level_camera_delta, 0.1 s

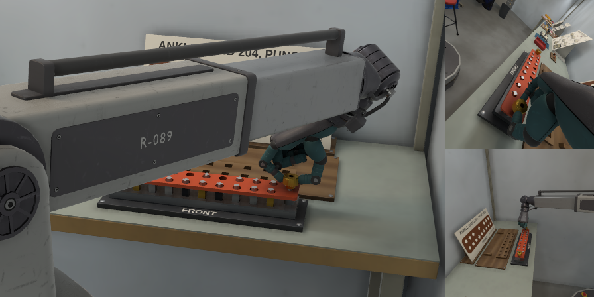R 130 553 1107, 0 100 0, -98 0 20, 4, tips 17 30 104, 18 65 105, 7 33 70, -8 29 64, -17 31 57. Base. Camera 604, 1 41 91, 100 -3 0

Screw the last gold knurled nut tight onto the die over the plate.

R501500499501552500496t500510495i502488494m500500500r499500498l501500501 B500500500
